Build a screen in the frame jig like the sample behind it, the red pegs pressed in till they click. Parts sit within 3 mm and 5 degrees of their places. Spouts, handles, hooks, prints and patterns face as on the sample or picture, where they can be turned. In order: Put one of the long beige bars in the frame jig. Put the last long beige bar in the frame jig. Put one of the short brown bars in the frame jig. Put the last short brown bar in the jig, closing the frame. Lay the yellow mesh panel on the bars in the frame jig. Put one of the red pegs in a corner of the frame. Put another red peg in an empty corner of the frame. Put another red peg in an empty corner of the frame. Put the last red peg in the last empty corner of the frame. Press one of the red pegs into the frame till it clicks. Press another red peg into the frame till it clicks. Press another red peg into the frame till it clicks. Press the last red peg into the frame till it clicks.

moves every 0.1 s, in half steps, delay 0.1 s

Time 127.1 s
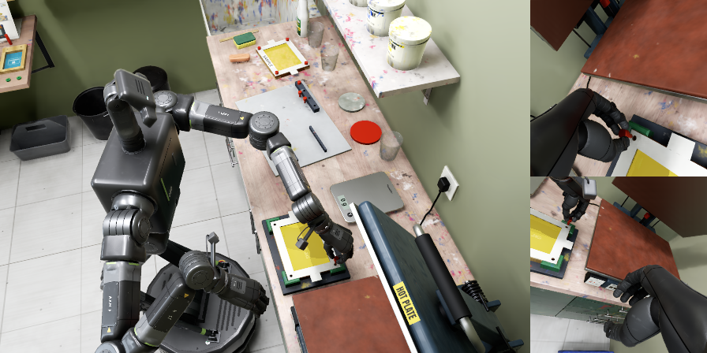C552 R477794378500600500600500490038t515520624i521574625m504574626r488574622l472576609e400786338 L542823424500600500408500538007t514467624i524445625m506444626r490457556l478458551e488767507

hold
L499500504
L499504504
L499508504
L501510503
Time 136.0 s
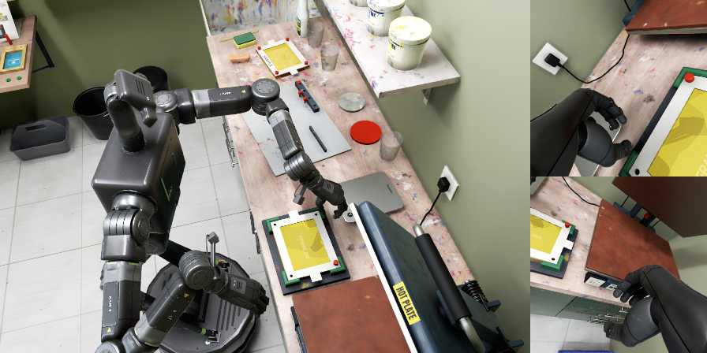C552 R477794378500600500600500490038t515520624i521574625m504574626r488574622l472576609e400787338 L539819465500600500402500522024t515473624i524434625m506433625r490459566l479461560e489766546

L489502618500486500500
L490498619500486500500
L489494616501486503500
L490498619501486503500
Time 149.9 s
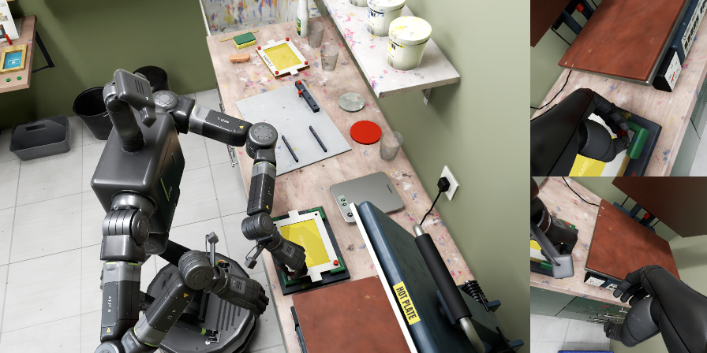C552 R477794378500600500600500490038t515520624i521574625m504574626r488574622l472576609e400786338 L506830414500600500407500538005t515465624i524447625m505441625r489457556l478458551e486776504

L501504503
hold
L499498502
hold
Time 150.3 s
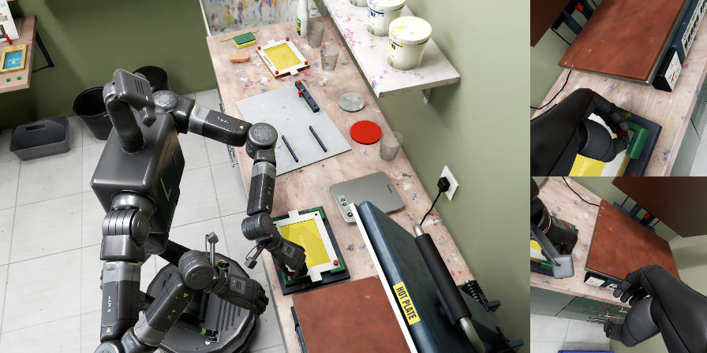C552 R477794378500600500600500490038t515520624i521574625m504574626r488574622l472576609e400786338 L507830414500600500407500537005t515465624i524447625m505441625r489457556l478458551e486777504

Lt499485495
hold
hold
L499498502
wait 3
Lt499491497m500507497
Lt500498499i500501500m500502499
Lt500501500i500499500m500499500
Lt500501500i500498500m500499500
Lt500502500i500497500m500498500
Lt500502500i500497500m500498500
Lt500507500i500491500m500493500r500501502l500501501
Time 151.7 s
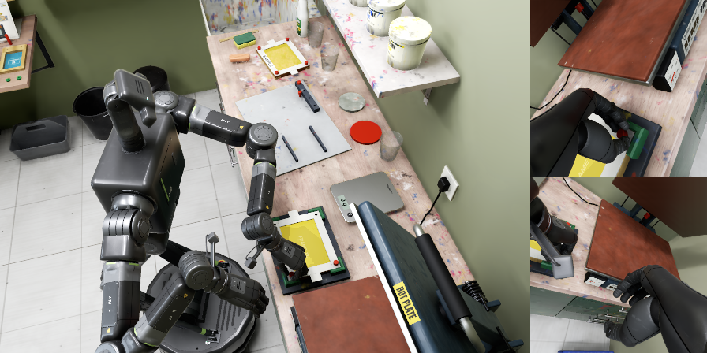C552 R477794378500600500600500490038t515520624i521574625m504574626r488574622l472576609e400786338 L507830414500600500407500537010t515467624i524445625m505439625r489457556l478458551e486777504

Lt500506500i500490500m501495500r501503503l501502505
Lt500503500m501497500r500502506l500501503
Lr500501504l501502503
Ll501502503
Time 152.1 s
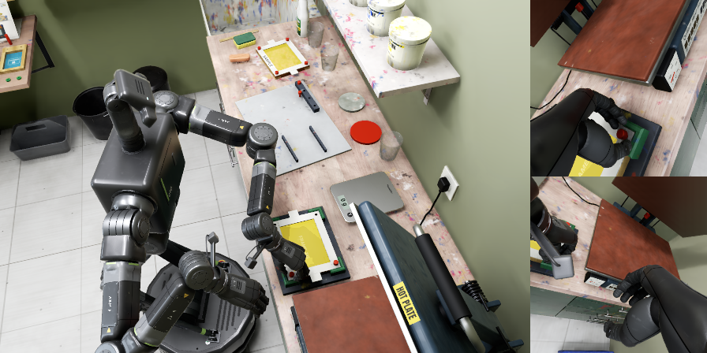C552 R477794378500600500600500490038t515520624i521574625m504574626r488574622l472576609e400786338 L507830414500600500407500538023t515473624i524435625m506434625r490460560l478460555e486777504

L499500504r500500502
L501502504r500500502
L501500503r500500502l500500502
L499494502r500500502
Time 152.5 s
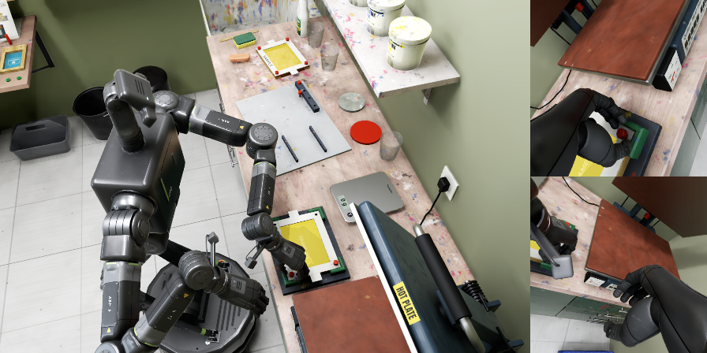C552 R477794378500600500600500490038t515520624i521574625m504574626r488574622l472576609e400786338 L507831414500600500407500538024t515472624i524434625m506434625r490460563l479462558e486777504

L497486501r500500502
L497482501l500499501
L501480504
L500480513
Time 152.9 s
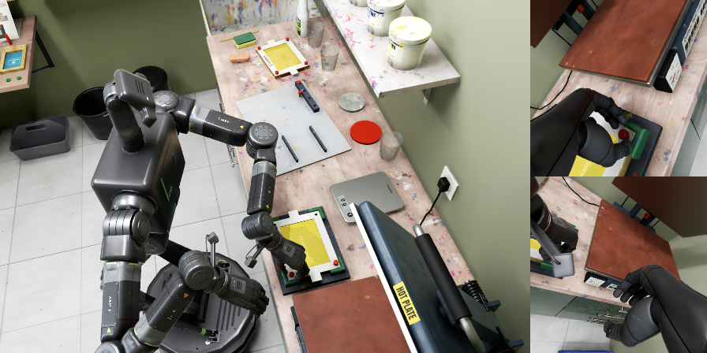C552 R477794378500600500600500490038t515520624i521574625m504574626r488574622l472576609e400786338 L507829414500600500407500538024t515472624i524434625m506434625r490460565l478462559e486776504

L501474530500498500500
L502470553499494502500
L506466584499490502500
L507468607500488500500e518480588
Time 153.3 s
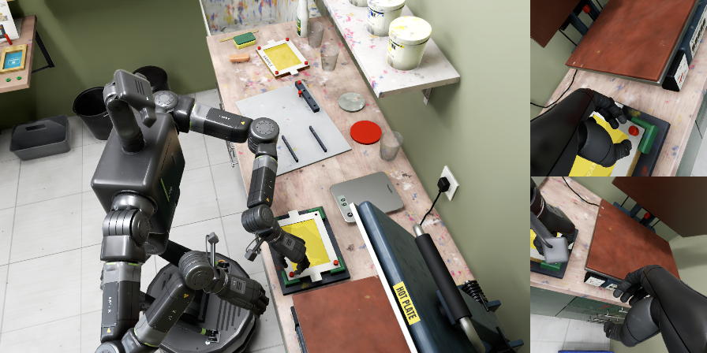C552 R477794378500600500600500490038t515520624i521574625m504574626r488574622l472576609e400786338 L507824419500600500407500536024t515472624i524434625m506434625r490460566l478461560e488774509

L507474620500488500500e513480601
L506482622502488501500
L508490625502488501500
L508496625502486501500
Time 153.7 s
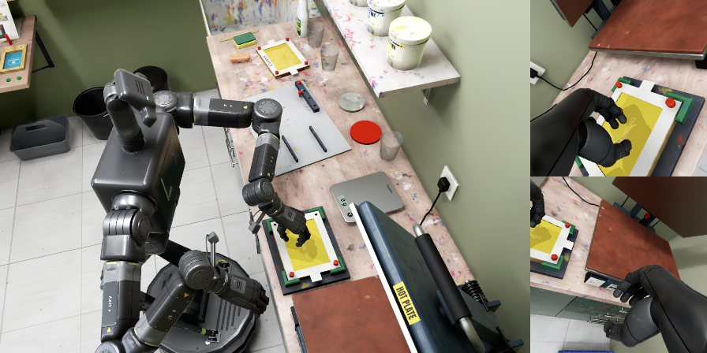C552 R477794378500600500600500490038t515520624i521574625m504574626r488574622l472576609e400786338 L509819441500600499404500528024t515472624i524434625m506434625r490460566l478461560e491771528

L508498625500486500500e482494612
L506498624500486500500
L506498622502488501500
L506500622501488503500
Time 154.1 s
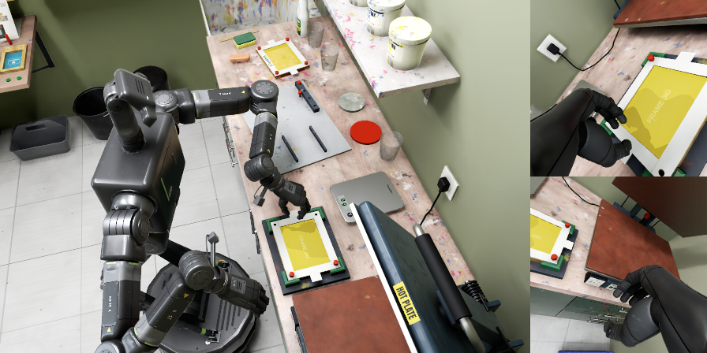C552 R477794378500600500600500490038t515520624i521574625m504574626r488574622l472576609e400787338 L510819462501600500402501520024t515472624i524434625m506434625r490460566l478461560e487771550

L509498621499488502500e451490606
L508500623500486500500
L506498622500486500500
L506500624502488501500
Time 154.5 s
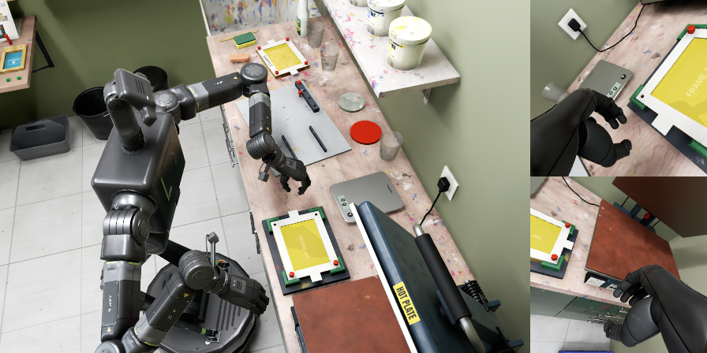C552 R477794378500600500600500490038t515520624i521574625m504574626r488574622l472576609e400787338 L512819486500600499401500512024t515472624i524434625m506434625r490460566l478461560e478769571

L508498623502488501500
L510500623500486500500e416486582
L509498621500486500500e415480573
L508498623500486500500
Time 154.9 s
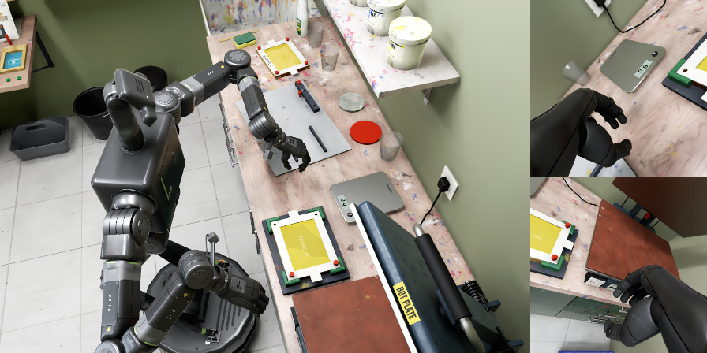C552 R477794378500600500600500490038t515520624i521574625m504574626r488574622l472576609e400787338 L513819513500600500400500502024t515472624i524434625m506434625r490460566l478461560e462768589

L508498623500488500500
L508500623500488500500
L508500623500488500500
L509498621500486500500
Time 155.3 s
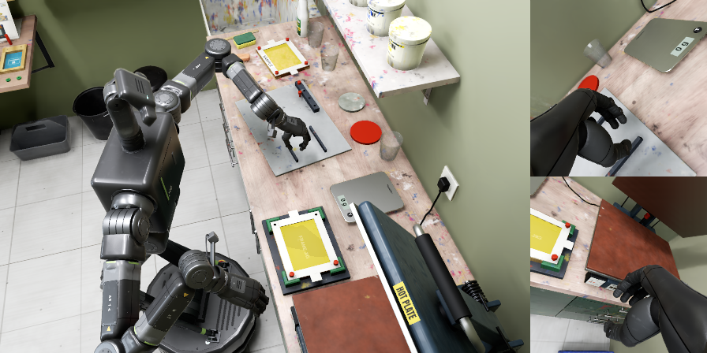C552 R477794378500600500600500490038t515520624i521574625m504574626r488574622l472576609e400787338 L515819534500600500400500494024t515472624i524434625m506434625r490460566l478461560e445765601

L508500623502486501500
L509498621502486501500
L509498621500488500500
L509498619500488500500
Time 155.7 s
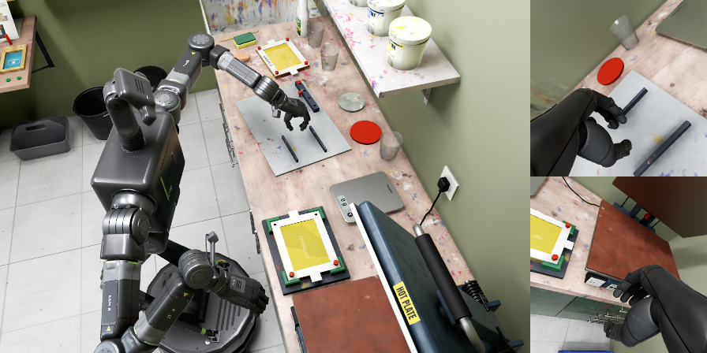C552 R477794378500600500600500490038t515520624i521574625m504574626r488574622l472576609e400787338 L516819559500600500401500485024t515472624i524434625m506434625r490460566l478461560e430763606

L509500621500486500500
L509500621500486500500
L509502619500486500500
L509508621500488500500
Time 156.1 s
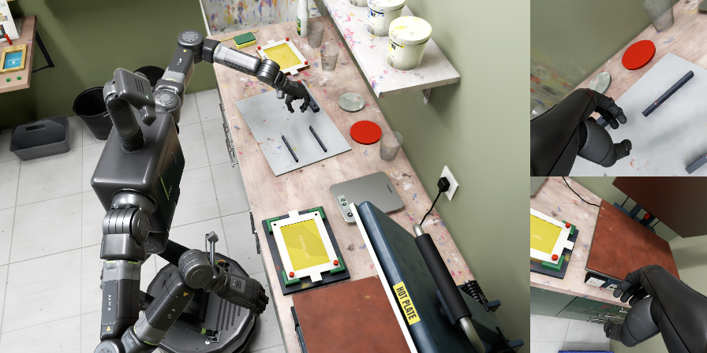C552 R477794378500600500600500490038t515520624i521574625m504574626r488574622l472576609e400787338 L518819583500600500403500476024t515472624i524434625m506434625r490460566l478461560e421761608

L509516619502488501500
L508520616503488499500
L509522606501488498500
L506522590500488500500
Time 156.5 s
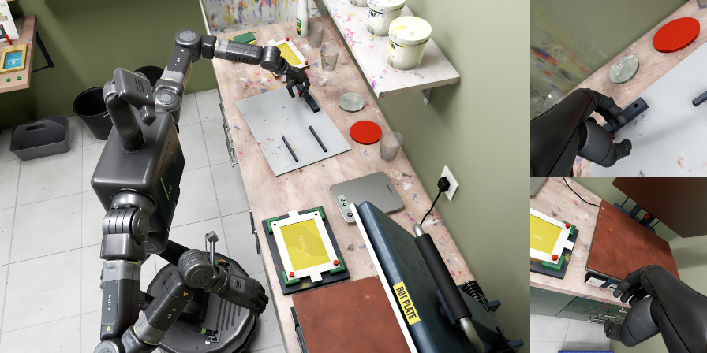C552 R477794378500600500600500490038t515520624i521574625m504574626r488574622l472576609e400787338 L520822610500600500406499467024t515472624i524434625m506434625r490460566l478461560e420760608

L506522565
L503520541502496501500
L503514518503498499500
L501508504
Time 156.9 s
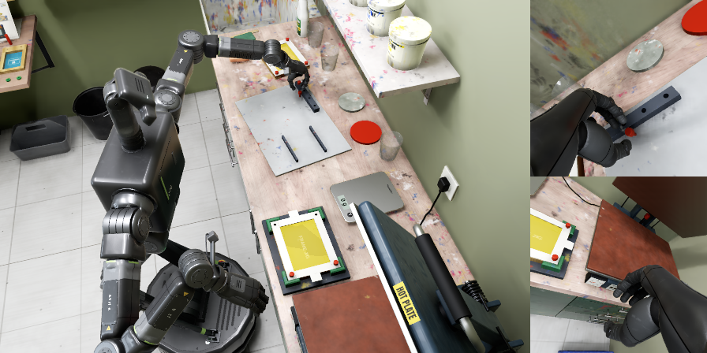C552 R477794379500600500600500490038t515520624i521574625m504574626r488574622l472576609e400787338 L521826623499600499407499462024t515472624i524434625m506434625r490460566l478461560e422761608

hold
hold
hold
hold
hold
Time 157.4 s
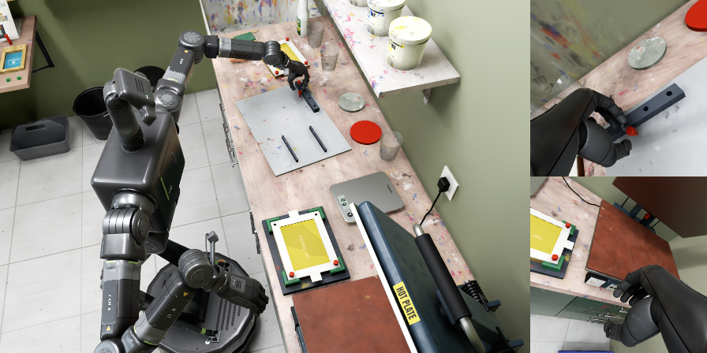C552 R477794379500600500600500490038t515520624i521574625m504574626r488574622l472576609e400787338 L521828625500600500408500461024t515472624i524434625m506434625r490460566l478461560e422762608

L504498495
hold
hold
L501498498
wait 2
L505502497
L509506499
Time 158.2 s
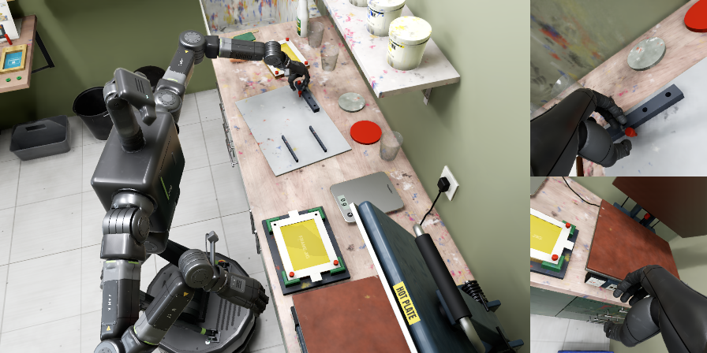C552 R477794379500600500600500490038t515520624i521574625m504574626r488574622l472576609e400787338 L521828625500600500408500462024t515472624i524434625m506434625r490460566l478461560e423762608

L511512499
L506516500
L503518497
L501516498
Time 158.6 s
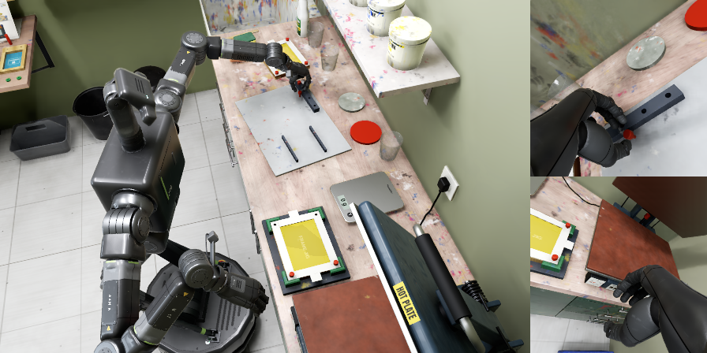C552 R477794379500600500600500490038t515520624i521574625m504574626r488574622l472576609e400787338 L523830625500600500408500461024t515472624i524434625m506434625r490460566l478461560e425762608

L501514498
L501512498
hold
hold
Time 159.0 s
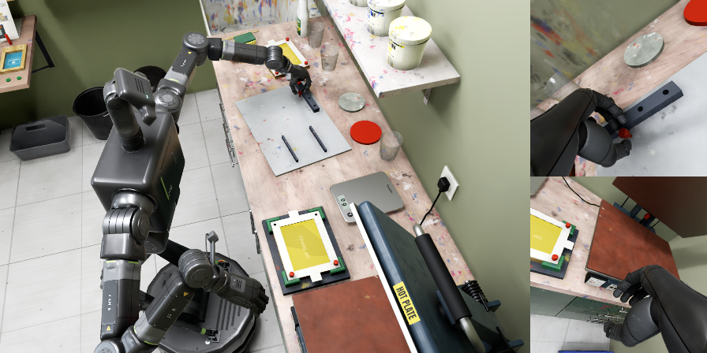C552 R477794379500600500600500490038t515520624i521574625m504574626r488574622l472576609e400787338 L523833625500600500408500461024t515472624i524434625m506434625r490460566l478461560e425763607

hold
Lt500496500i500504500m500505500
hold
Li500504500m500505500
Lt500497500i500505500m500505500
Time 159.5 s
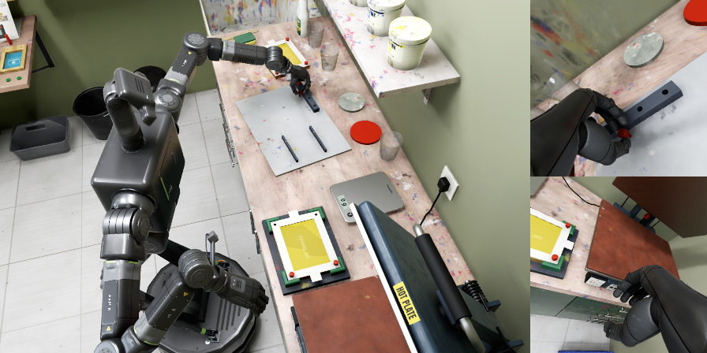C552 R477794378500600500600500490038t515520624i521574625m504574626r488574622l472576609e400787338 L523833624500600500408500461016t516469624i524437625m506438625r490460566l478461560e425763607

Lm500505500
Lt499497500i500505500m500505500
L500502500t499502500i500505500m501500500
Li500505500m500499499
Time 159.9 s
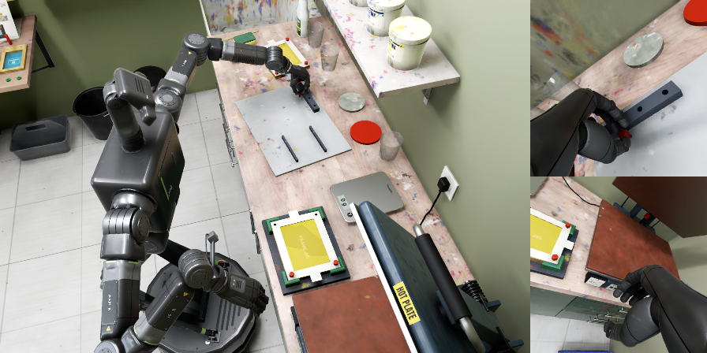C552 R477794378500600500600500490038t515520624i521574625m504574626r488574622l472576609e400787338 L523833624500600500408500461011t516468624i524441625m506442626r490460566l478461560e425763607

Li499506500
Li499506500
Lt501493499i499502499m500503500l501500499
Lt501487497i499503497m500505498r500500497l501500497
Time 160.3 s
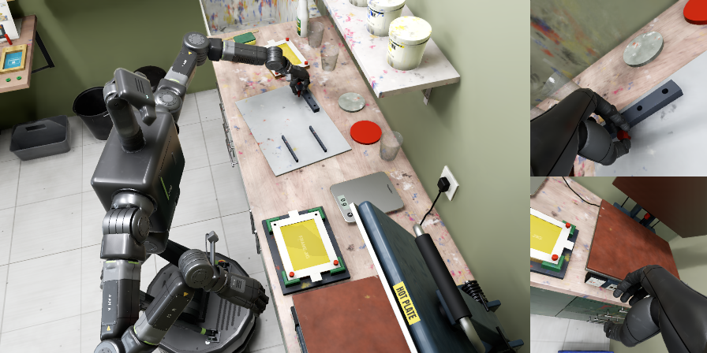C552 R477794379500600500600500490038t515520624i521574625m504574626r488574622l472576609e400787338 L523834625500600500408500461010t515470624i524447626m506442625r490460566l478461560e425763607

L501494498t501487497i499503497m500506498
L501488498i499505498m500507498r500500497l501500497
L501478498r500500497l501499497
L501468498m499508497
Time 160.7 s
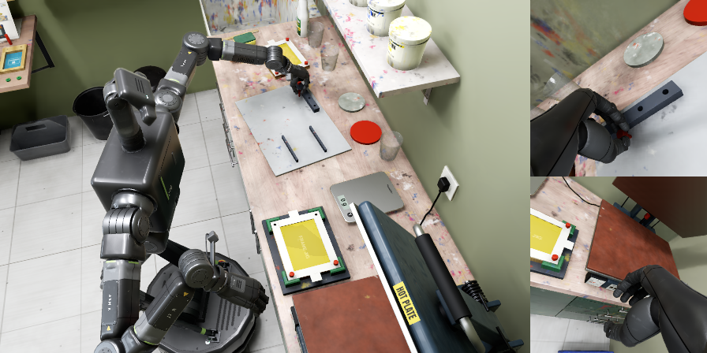C552 R477794379500600500600500490038t515520624i521574625m504574626r488574622l472576609e400787338 L523833625500600500408500461007t515467624i524447625m506442625r490460563l479461557e425763607

L502466494r500500497l500500498
L502470488r500499497l500500498
L502472467500504500500
L504466442500508500500
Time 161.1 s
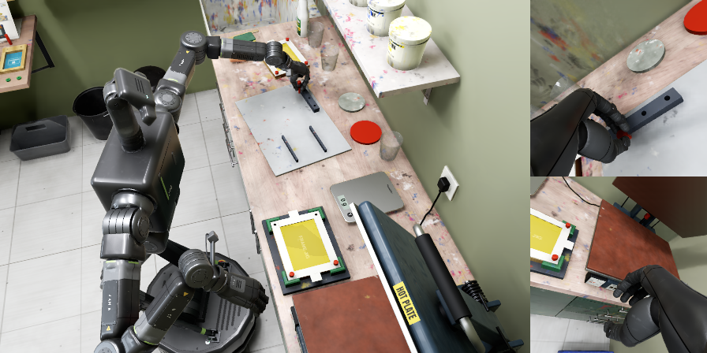C552 R477794379500600500600500490038t515520624i521574625m504574626r488574622l472576609e400787338 L523827623500600500408500462006t515467624i523448625m506443626r490460559l479460553e424762608

L505460415500512500500i499503499r500499498l500499498
L505458401500514500500
L506462391499516502500
L507470389499518502500t500488496i499504498m500508496r499498499l500499499
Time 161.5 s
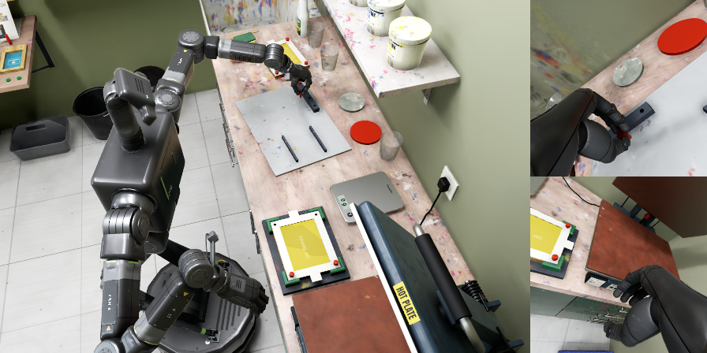C552 R477794379500600500600500490038t515520624i521574625m504574626r488574622l472576609e400787338 L523820607500600500405500469007t515467624i523448625m506443626r490459557l478459551e422761608

L506480386498518499500t500489497i499503499
L504492390500516500500t500488496i499504499
L506498386500516500500t500489497i499503499
L506500386499516502500
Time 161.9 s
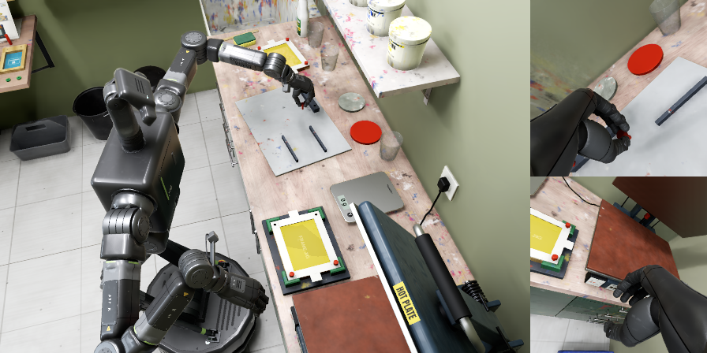C552 R477794378500600500600500490038t515520624i521574625m504574626r488574622l472576609e400787338 L524816585500600500402500481006t515467624i523448625m506443625r490457556l478458551e426762607

L507500389497516501500
L506498391498516499500e547510486
L505498388500518500500t499489497e552506483
L505498390500518500500i500502499
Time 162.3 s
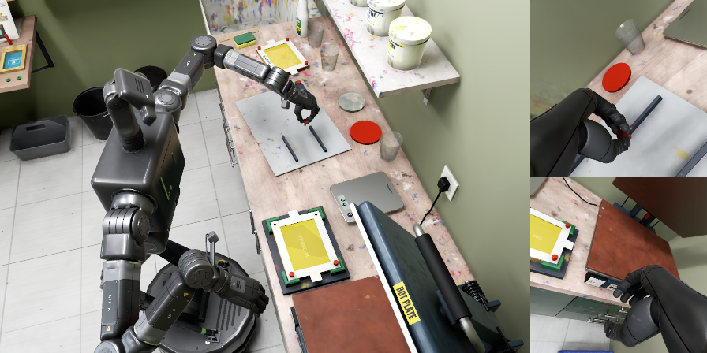C552 R477794378500600500600500490038t515520624i521574625m504574626r488574622l472576609e400787338 L525817565500600500400500490006t515467624i523448625m506443625r490457556l478458551e434764605

L505500388500516500500
L506500391500516500500
L506498391500516500500
L505498390500516500500
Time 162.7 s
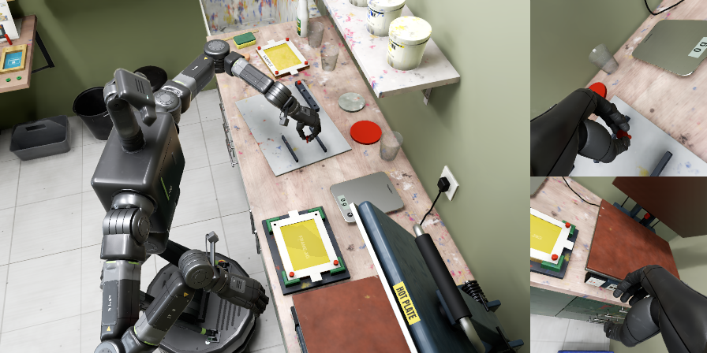C552 R477794378500600500600500490038t515520624i521574625m504574626r488574622l472576609e400787338 L527816541500600500400500503006t515467624i524448625m506443625r490457556l478458551e446767600

L505498390500516500500
L505500390500516500500e570510447
L505500390498516499500e567508444
L505498390498516499500e567508436
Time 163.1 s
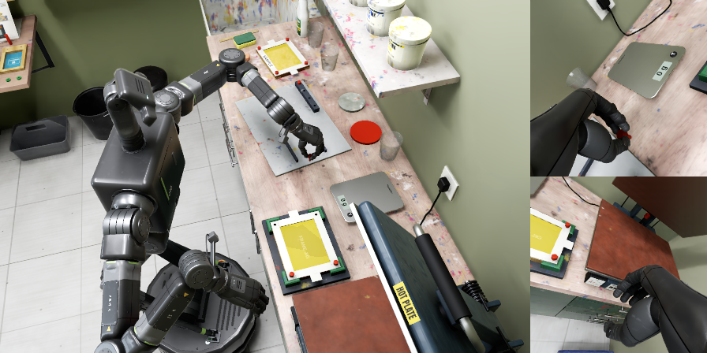C552 R477794378500600500600500490038t515520624i521574625m504574626r488574622l472576609e400787338 L527817519500600500401500514006t515467624i524448625m506443625r490457556l478458551e460770591

L505500390500516500500e564512435
L505502390500516500500e561512429
L504506392500516500500e555512428
L504512392500516500500e553510421
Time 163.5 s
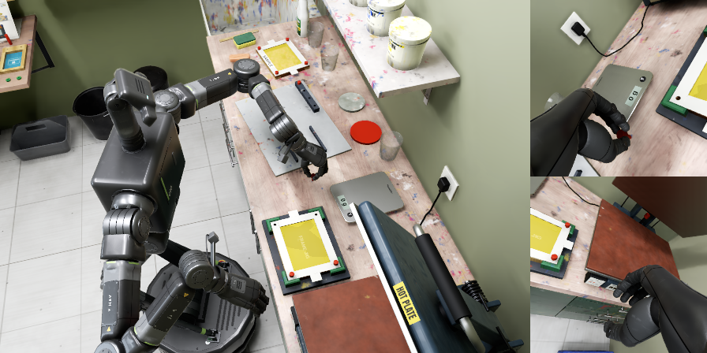C552 R477794378500600500600500490038t515520624i521574625m504574626r488574622l472576609e400787338 L529817496500600500403500525006t515467624i524448625m506443625r490457556l478458551e473772578

L504514398500516500500
L504518404498516499500
L502516425498512499500
L500518448498508499500i499501499m500509495
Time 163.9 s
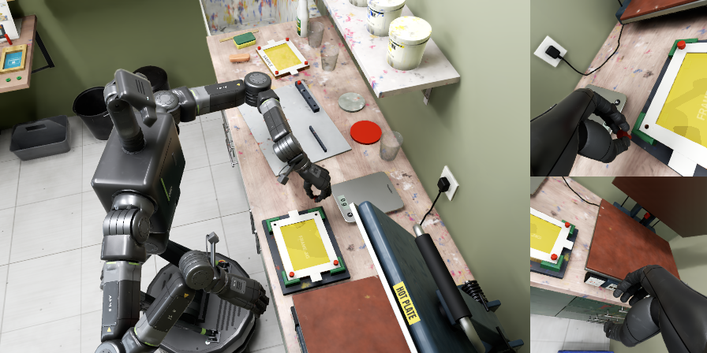C552 R477794378500600500600500490038t515520624i521574625m504574626r488574622l472576609e400787338 L529820476499600500406499535006t515467624i524448625m506443625r490457556l478458551e482774563

L500514473
L499510491
L498504499
hold
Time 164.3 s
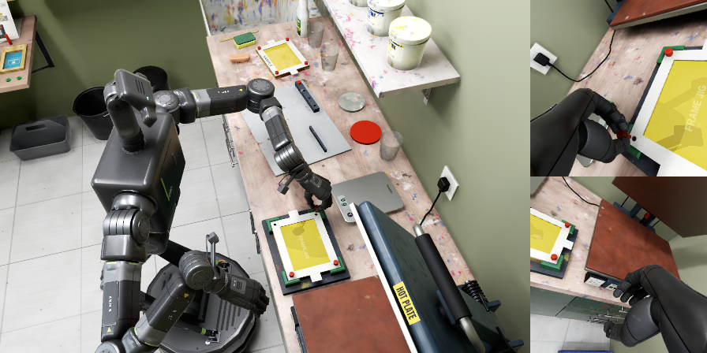C552 R477794378500600500600500490038t515520624i521574625m504574626r488574622l472576609e400787338 L530823471499600500407500538007t515467624i523447624m506443625r490457556l478458551e484776557

hold
L499498502
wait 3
L498498506
L498498508
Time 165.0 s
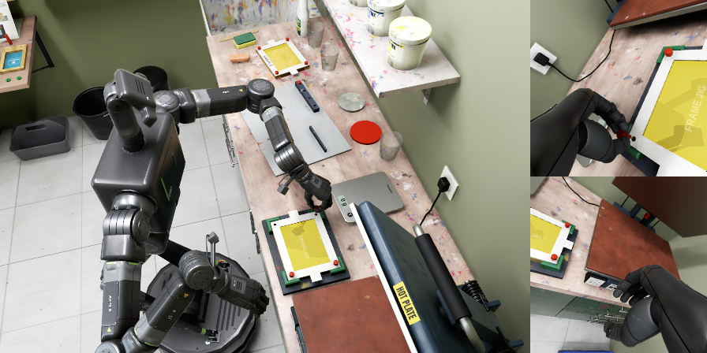C552 R477794378500600500600500490038t515520624i521574625m504574626r488574622l472576609e400787338 L530823470500600500407500538007t515467624i523447624m506443625r490457556l478458551e484777556

hold
hold
hold
L499500502
L500504500
